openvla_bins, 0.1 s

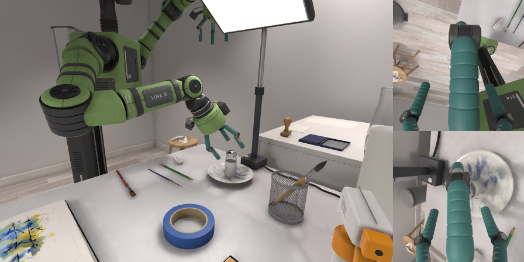R 102 50 661, 55 72 42, -4 52 -85, 81. L 67 -357 851, 0 96 27, -4 27 -96, 102. Camera 336, 0 -96 -27

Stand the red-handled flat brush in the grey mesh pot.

128 121 126 128 128 128 203 128 121 126 128 128 128 255
